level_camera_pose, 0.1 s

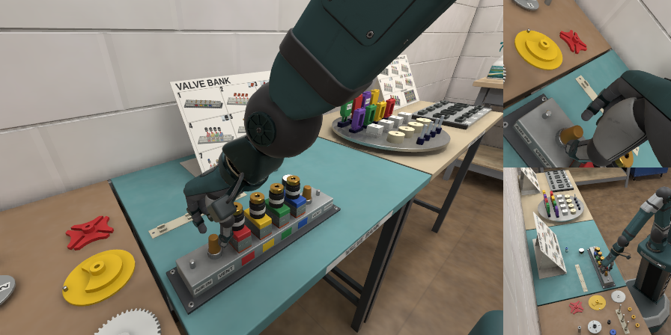R -69 275 289, 0 100 1, -78 -1 62, 19, tips 15 23 124, 15 71 126, 6 43 76. Base. Camera 360, -1 47 88, 100 2 0
R483569322500600501422499562019t500500500i500500500m500500500 B500500500

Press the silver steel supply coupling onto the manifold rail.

R483565322500600500422499562019t499500500i500500499
